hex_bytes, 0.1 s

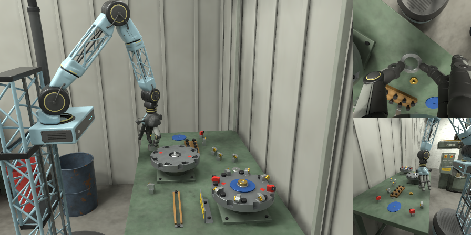R -156 655 1590, 0 100 -1, -56 1 83, 37, tips 0 -31 176, 30 106 172, 0 29 178, -30 106 172. Base. Camera 1595, -1 31 95, 100 3 0

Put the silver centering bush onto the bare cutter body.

81172471F7F77F67E6DA38008008008008127F18008008008008127F1800800800
